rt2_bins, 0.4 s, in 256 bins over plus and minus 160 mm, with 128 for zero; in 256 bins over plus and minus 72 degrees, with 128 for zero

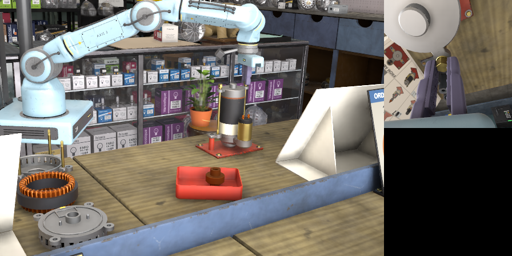R 752 -56 229, 0 0 -100, -39 92 0, 12. Base. Camera 615 -1601 527, -2 96 -29, 100 3 3

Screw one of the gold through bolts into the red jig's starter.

0 131 128 128 128 127 47 255 128 128 128
